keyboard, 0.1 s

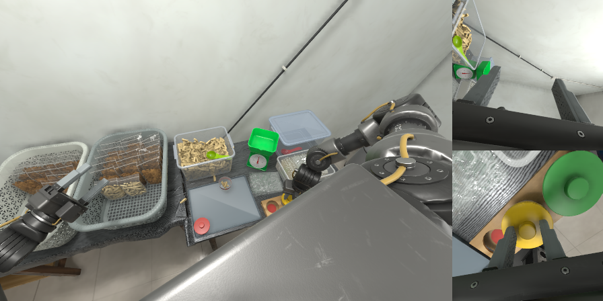R 300 758 312, 0 100 0, 97 0 -26, 34. L -375 427 241, 49 0 87, 0 -100 0, 75. Base. Head -30 52. Camera 837, 0 79 62, 100 0 0

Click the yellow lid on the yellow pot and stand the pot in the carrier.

R> a5 r9 s1
